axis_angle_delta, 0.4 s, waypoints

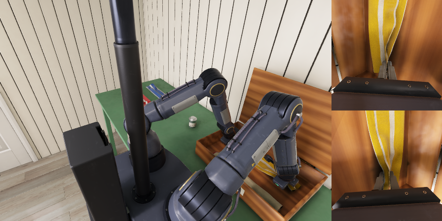R 600 -233 34, 53 0 -85, 85 -1 53, 15. L 601 78 34, 53 0 -85, -85 1 -53, 3. Base. Camera -166 -379 794, 45 71 -55, 84 -53 -1

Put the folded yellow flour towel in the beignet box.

right position: -0.1 0.0 0.2; gripper: 2.7
left position: -0.2 0.0 0.2; gripper: 2.7
